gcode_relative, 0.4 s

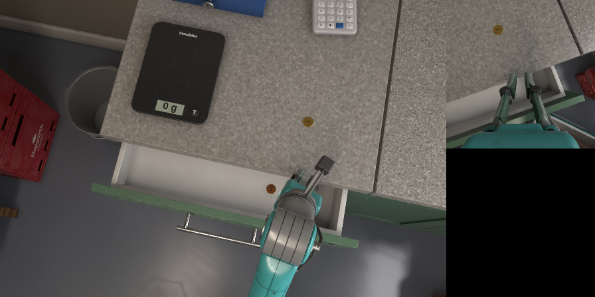R 712 -500 933, 26 -51 -82, -89 -46 0, 16. Camera 698 -292 1794, 18 -12 -98, -54 -84 0

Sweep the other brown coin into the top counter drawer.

G91 G1 X-2.8 Y2.9 Z25.7 A-1.0 B-0.5 C0.0 S56.3
